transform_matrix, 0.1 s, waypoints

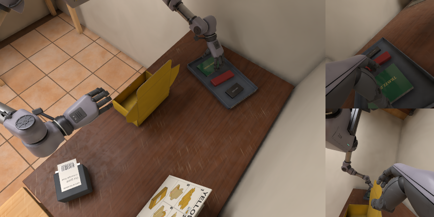R 323 -245 1147, -29 71 -64, 31 70 64, 40, tips 15 19 125, 23 75 126, 5 74 125, -13 74 122, -34 75 109. L 388 435 844, 0 0 -100, -99 16 0, 96, tips 15 12 123, 26 -104 125, 5 -106 125, -16 -106 121, -39 -99 105. Base. Camera 730 -384 1769, -31 38 -87, 72 69 5
right matrix: -0.906 0.306 -0.293 0.323 0.008 0.704 0.710 -0.245 0.423 0.641 -0.640 1.147; gripper: 0.040; thumb: 0.015 0.019 0.125; index: 0.023 0.075 0.126; middle: 0.005 0.074 0.125; ring: -0.013 0.074 0.122; little: -0.034 0.075 0.109
left matrix: -0.159 -0.987 -0.003 0.388 -0.987 0.159 -0.002 0.435 0.003 0.002 -1.000 0.844; gripper: 0.096; thumb: 0.015 0.012 0.123; index: 0.026 -0.104 0.125; middle: 0.005 -0.106 0.125; ring: -0.016 -0.106 0.121; little: -0.039 -0.099 0.105
base: 0.000 0.000 0.000

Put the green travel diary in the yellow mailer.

right matrix: -0.908 0.299 -0.292 0.323 0.006 0.708 0.707 -0.245 0.418 0.640 -0.645 1.147; gripper: 0.039; thumb: 0.015 0.020 0.125; little: -0.034 0.076 0.109
left matrix: -0.174 -0.985 0.003 0.387 -0.985 0.174 0.004 0.435 -0.004 -0.003 -1.000 0.826; thumb: 0.015 0.012 0.124; index: 0.026 -0.106 0.125; middle: 0.005 -0.106 0.126; little: -0.040 -0.102 0.103
